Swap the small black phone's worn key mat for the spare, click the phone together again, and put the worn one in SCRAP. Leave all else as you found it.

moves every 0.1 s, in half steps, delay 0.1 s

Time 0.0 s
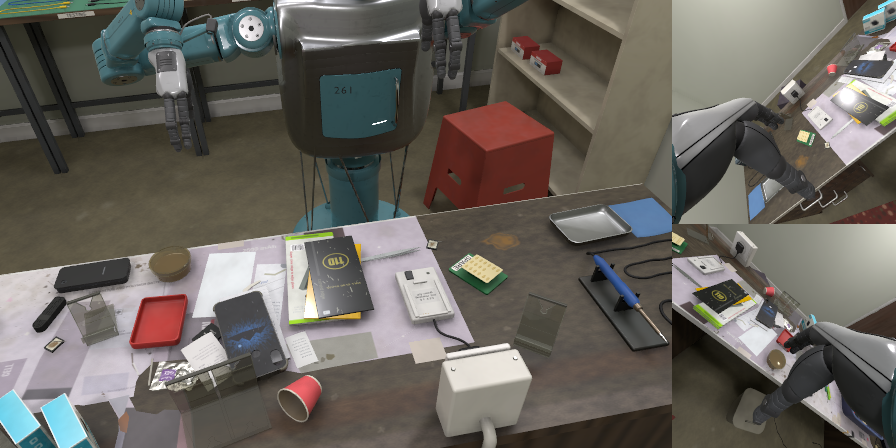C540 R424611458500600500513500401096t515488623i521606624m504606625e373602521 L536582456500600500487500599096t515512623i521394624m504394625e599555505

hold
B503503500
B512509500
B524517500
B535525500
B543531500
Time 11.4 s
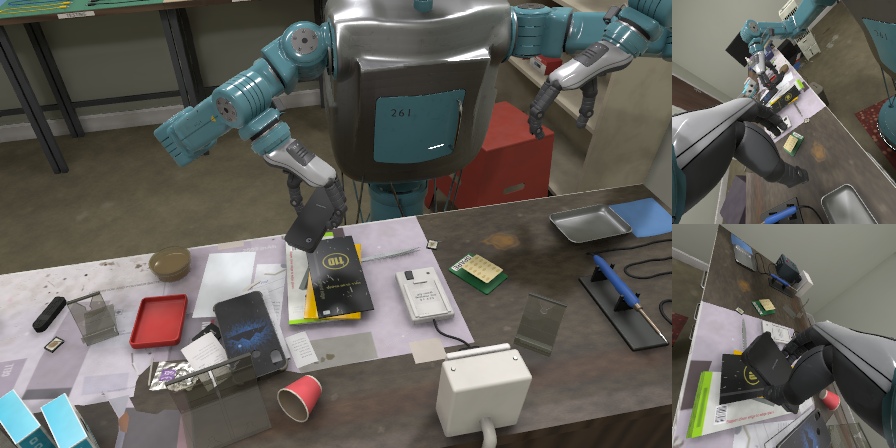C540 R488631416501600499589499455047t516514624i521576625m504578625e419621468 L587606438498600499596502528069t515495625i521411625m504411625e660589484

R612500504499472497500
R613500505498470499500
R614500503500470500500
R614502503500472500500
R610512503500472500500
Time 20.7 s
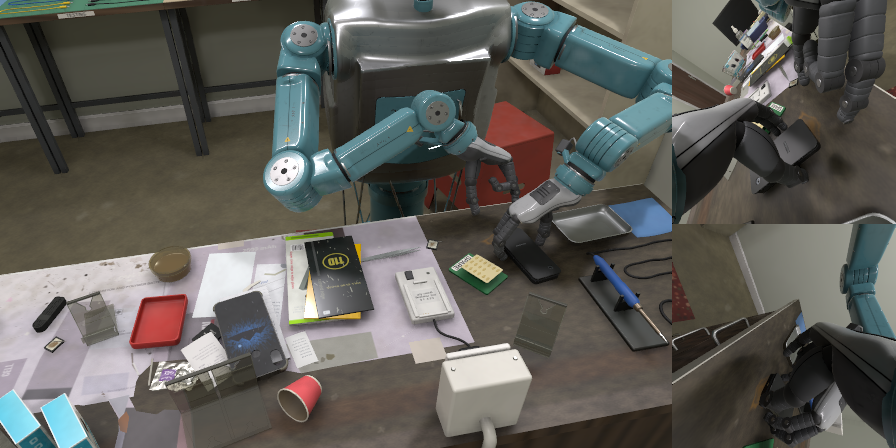C540 R568649443516588455595499532047t515505624i515589625m507544574e473633443 L576659423498600499594502533069t515495625i521411625m504411625e653612477

L500506500
L502508501
L500500500
hold
Lt501501499
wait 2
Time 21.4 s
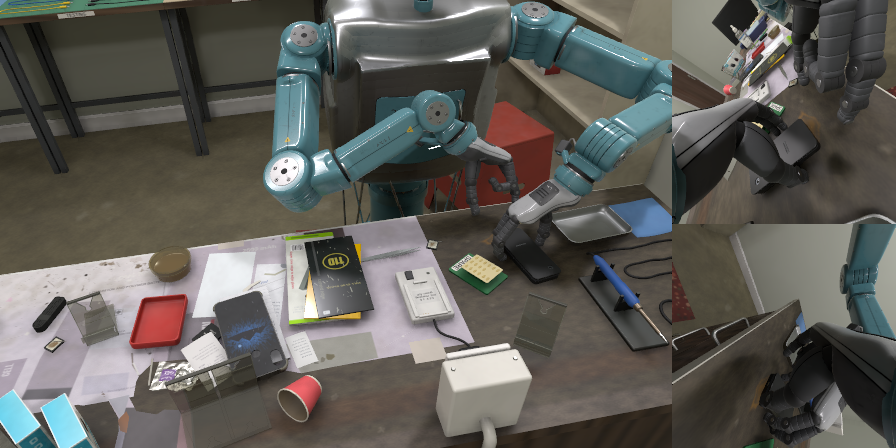C540 R568649443516588455595499532047t515505624i515589625m507544574e473633443 L576659423498600499594502533070t515496624i521411625m504411625e653612476

hold
R508502481t500502500i500498500 L502500501t500500501
R516506463t500508500i500493500m500499499 L504500502
R520516454500498500500t500501500i500499500m499500500
R519526456t500499500
R515530467m500500501
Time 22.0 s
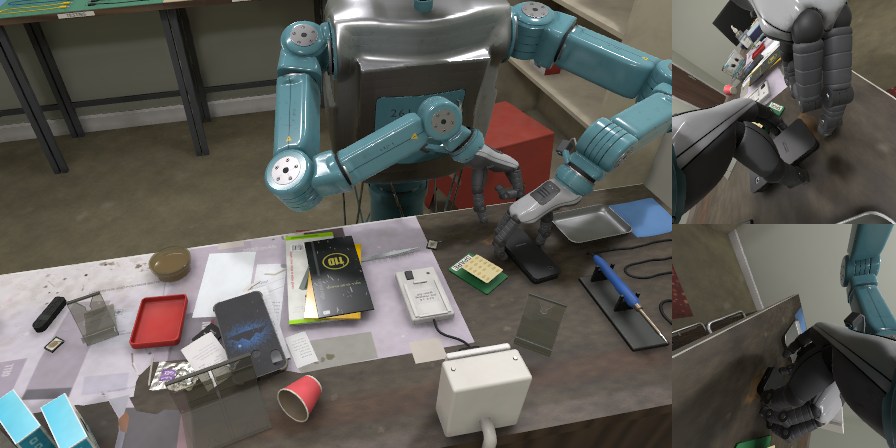C540 R570651436516588455595499532040t515509624i515585625m506544573e474632442 L576659423498600499594502533070t515496625i521411625m504411625e653612477

R510528478
R506526485 L500500500t499500499
R504524489
R501516494
hold
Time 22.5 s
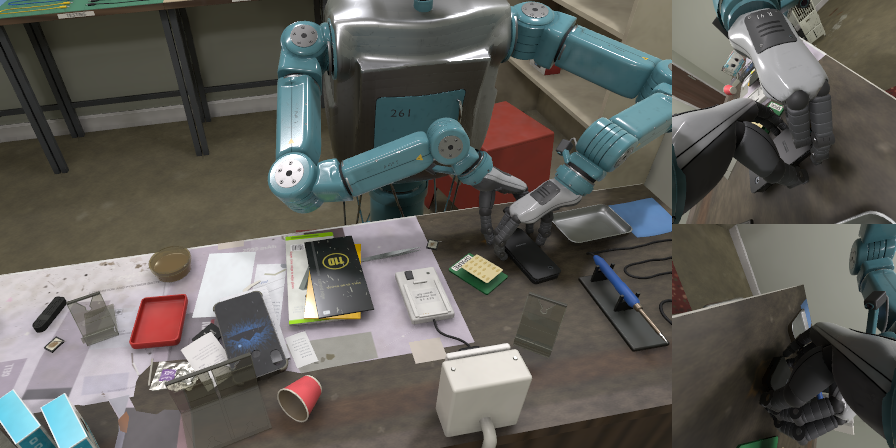C540 R573658430516588455594499533045t515506624i515588625m506544574e475634443 L576659423498600499594502533070t515496624i521411625m504411625e653612477

hold
hold
Rt500505500i500495500
Lt500500501
Ri500495500
Rt500504500i500495500
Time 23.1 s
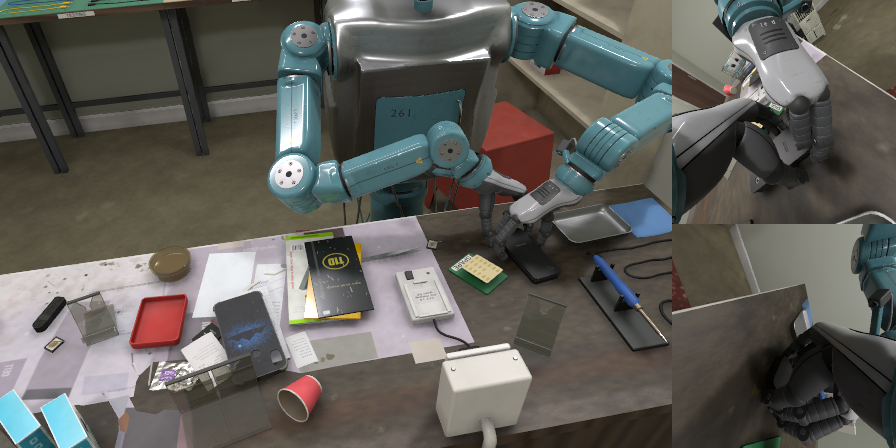C540 R573659430517588455594499533041t515508624i515584625m506544574e475635444 L576659423498600499594502533070t515496624i521411625m504411625e653612477

Rt500504500i500495500
Ri500495500
Rt500503500i500495500
Rt500504500i500499500 Lt501500499
Rt501500500i500499500
